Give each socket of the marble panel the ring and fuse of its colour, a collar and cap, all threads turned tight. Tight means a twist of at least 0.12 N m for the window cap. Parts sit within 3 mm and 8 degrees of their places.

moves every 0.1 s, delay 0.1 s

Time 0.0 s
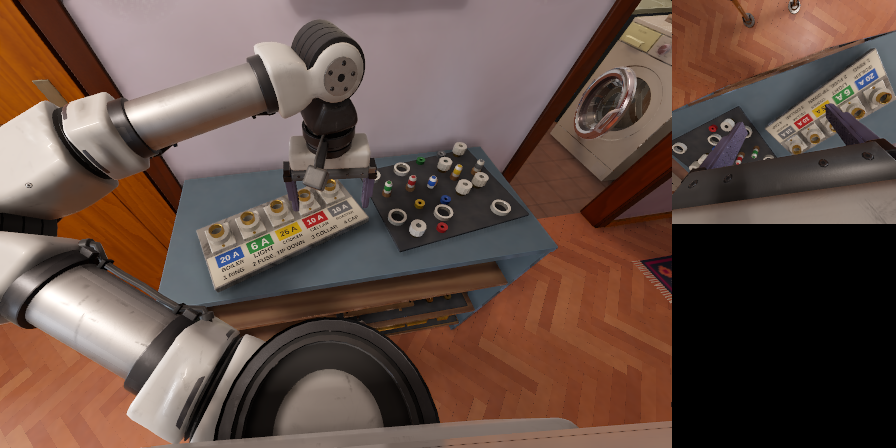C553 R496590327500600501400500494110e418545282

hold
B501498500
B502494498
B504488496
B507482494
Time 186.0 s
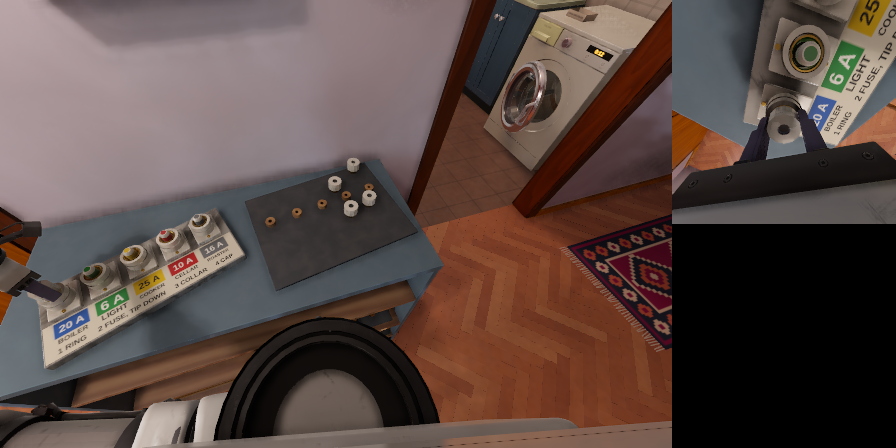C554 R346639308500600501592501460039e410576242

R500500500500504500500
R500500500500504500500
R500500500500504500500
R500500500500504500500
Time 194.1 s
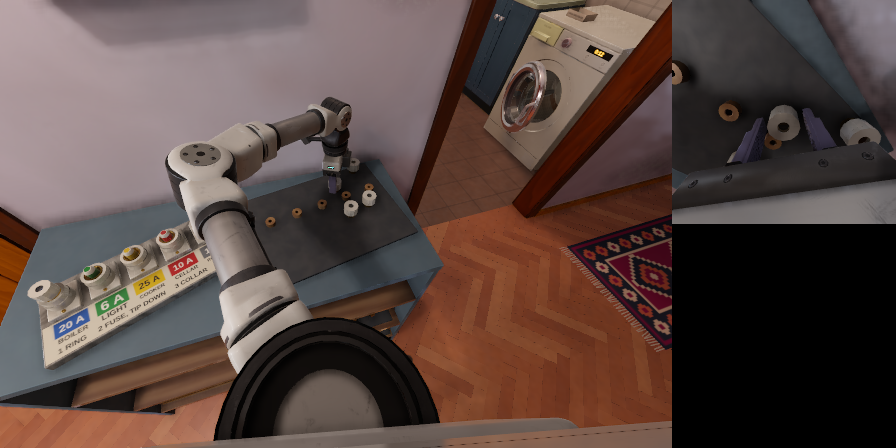C554 R501649398500600500519500598052e451573325

hold
R500500500500500500500
hold
hold
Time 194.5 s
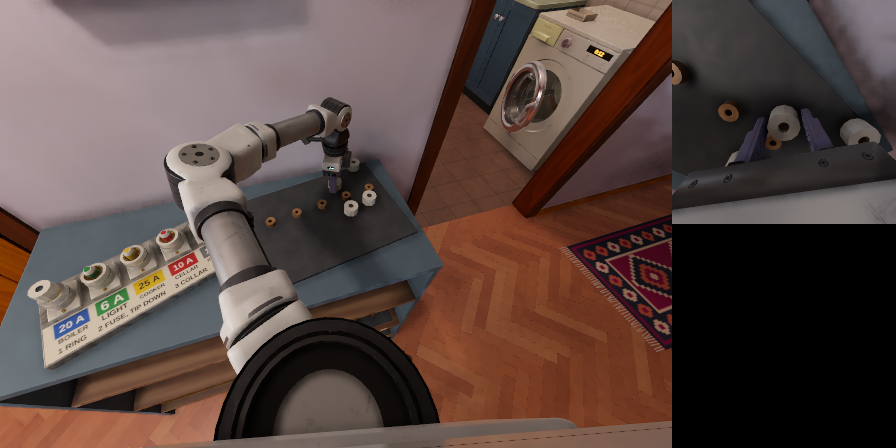C554 R501649398500600500519500598040e451573325

hold
hold
R500500500500500500491
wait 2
R500492500
R500482500
R500467500500498500500
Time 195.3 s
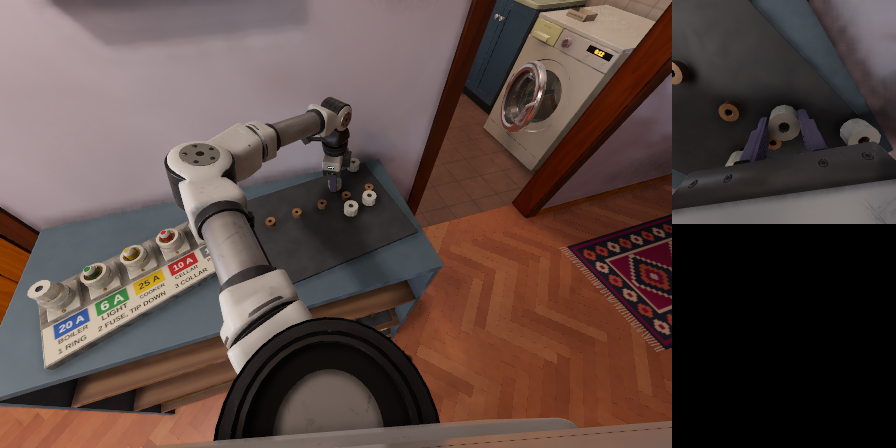C554 R501649398500600500519500598039e451572325

R498455499500495500500
R490451494500492500500
R478455487500489500500
R465469480500485500500
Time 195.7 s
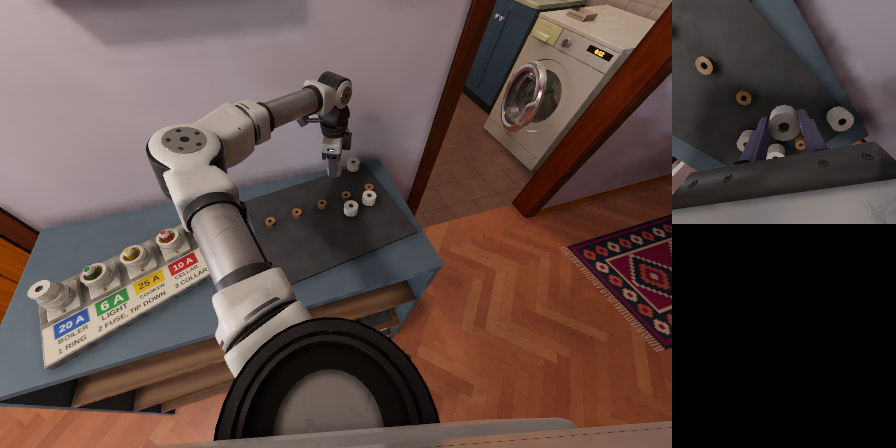C554 R501635398500600500514500599039e449563323

R456482475500482500500
R451493472499481500500
R450498471499481500500
R450500471499481500500
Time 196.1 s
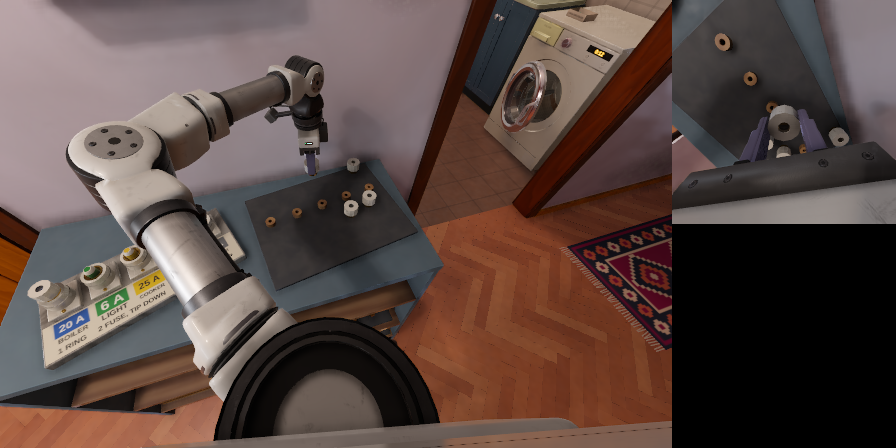C554 R483623388500600501489499599039e436556310

R450500471500481500500
R450500471500481500500e474498460
R450500471500481500500
R450500472499481500500
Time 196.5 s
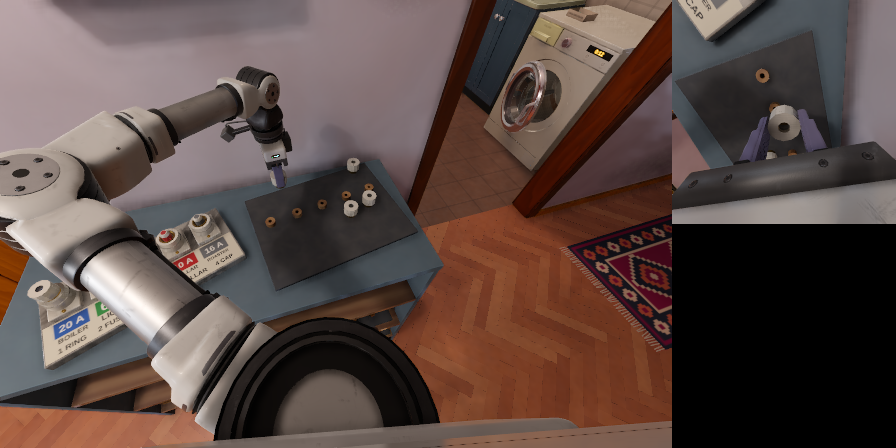C554 R462623376500600501462499593039e424554294

R451500471499481500500
R451500471500481500500
R450500471500481500500
R450500471500481500500
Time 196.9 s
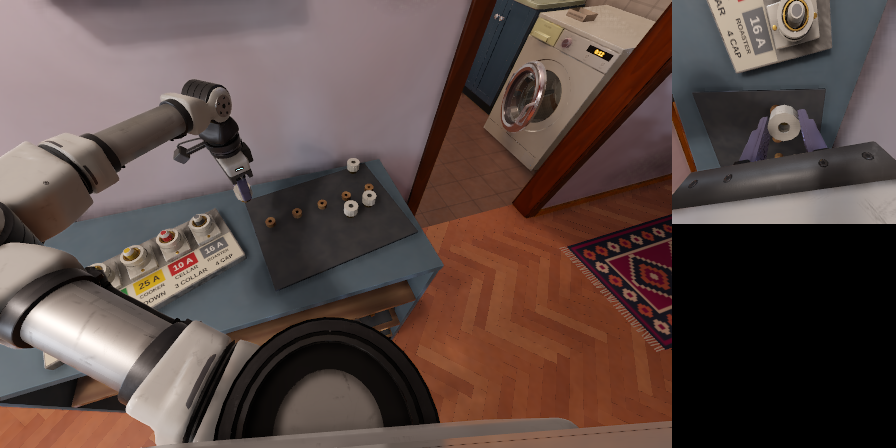C554 R444623366500600500441500581039e417553278

R450500472500481500500
R451500471499482500500
R451500471499482500500
R450500471500481501500e496502471
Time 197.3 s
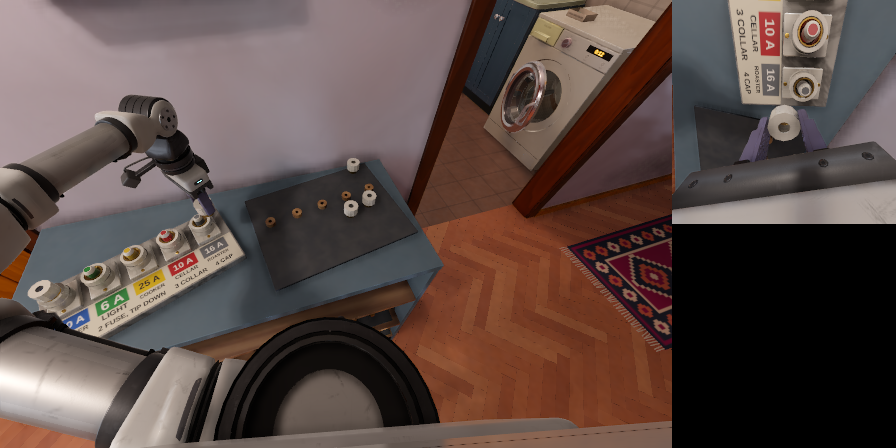C554 R421623353501600500420500560039e414552263

R450500472500481501500
R450499472500481500500
R451500471500481500500
R451500471500481501500
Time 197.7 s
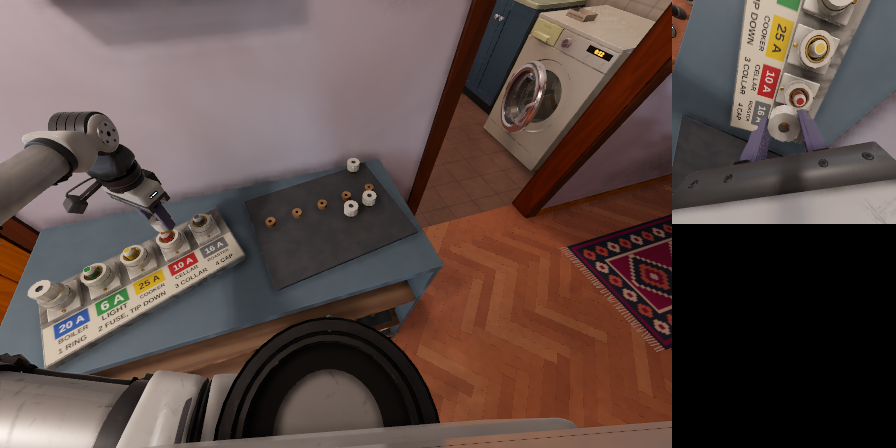C554 R400623341500600500407500536039e413552252

R451500471500481501500
R451500472500481500500
R452501472500482500500
R457502476500484500500
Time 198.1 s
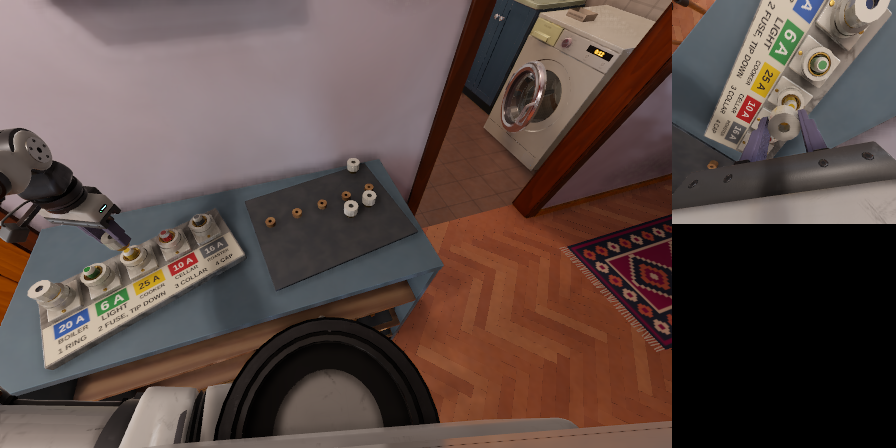C554 R380623329500600500400500509039e412553245

R465503480500486501500
R475504486499490501500
R484504491499494501500
R493503496500497500500
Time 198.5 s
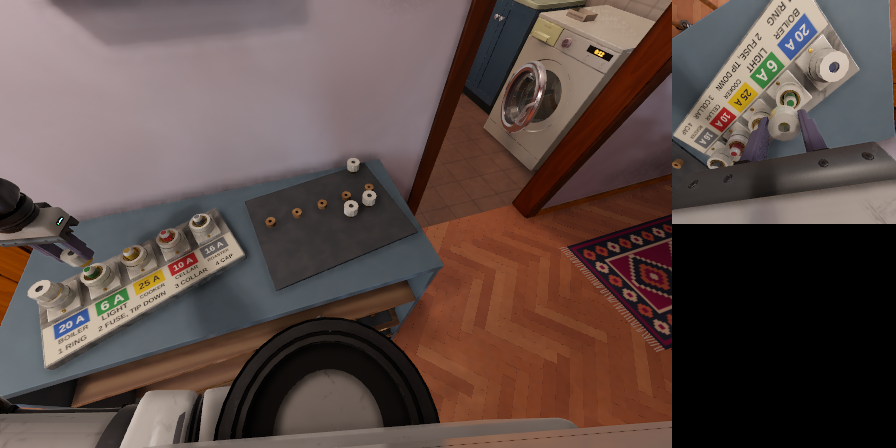C554 R365624321500600500401500489039e412555244

hold
R500500500
hold
R500501500
R500507500500497500500
